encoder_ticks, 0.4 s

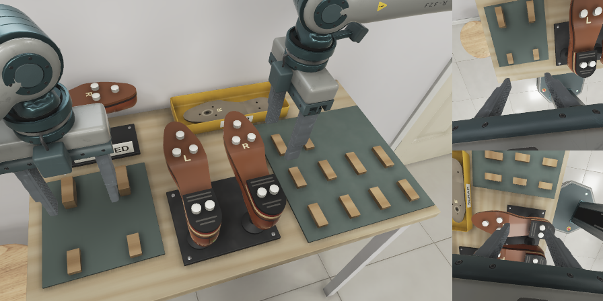R joints 129 7 -102 100 -52 79 -15, 465 76 278, 0 0 -100, -98 -18 0, 80. L joints 139 77 -103 128 -60 110 -115, 363 413 276, 0 0 -100, 17 -99 0, 77. Torso joints 603. Base. Camera 77 268 736, 61 -14 -78, -14 -99 7
3518,2124,888,3184,1456,2943,1878,80,3624,2928,873,3508,1369,3297,738,77,603,0,0,2048

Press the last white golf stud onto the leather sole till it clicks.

3519,2125,894,3107,1464,2998,1819,80,3625,2929,874,3508,1370,3297,738,77,603,0,0,2048
